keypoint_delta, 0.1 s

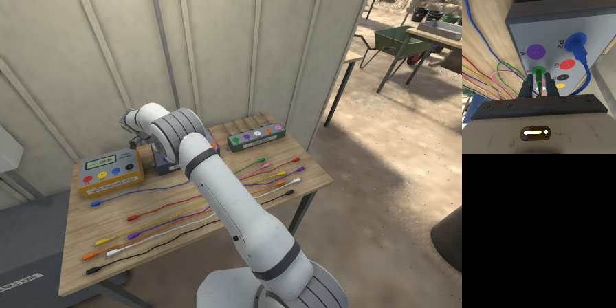R -243 641 631, 45 87 20, -40 0 92, 24. Base. Camera 732, 0 72 69, 100 0 0

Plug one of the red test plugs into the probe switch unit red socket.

R490460496501499499500500498 B500500500
